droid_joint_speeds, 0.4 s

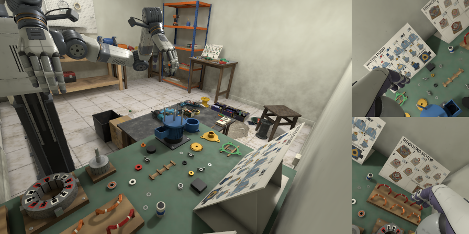R joints 141 -2 -111 104 -81 66 -79, 444 115 386, 0 0 -100, 100 0 0, 96, tips 15 -12 123, 21 106 124, 4 106 125, -13 107 122, -28 104 102. L joints -19 72 61 118 82 -98 11, 386 495 383, -1 0 -100, -100 0 1, 96, tips 15 12 123, 21 -106 124, 4 -106 125, -13 -107 122, -28 -104 102. Torso joints 706. Base. Camera 989 106 537, -68 55 -48, 60 80 6

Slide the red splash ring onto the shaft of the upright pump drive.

[-0.01, 0.01, -0.01, 0.00, 0.00, -0.01, -0.01, 0.00, 0.000, 0.000, 0.000, 0.000, 0.000, 0.000, 0.000, 0.000, 0.000, 0.000, 0.000, 0.000, 0.000, 0.000, 0.000, 0.00, 0.01, -0.01, 0.00, 0.00, 0.01, 0.01, 0.00, 0.000, 0.000, 0.000, 0.000, 0.000, 0.000, 0.000, 0.000, 0.000, 0.000, 0.000, 0.000, 0.000, 0.000, 0.000, 0.000, 0.064, 0.010, -0.033]
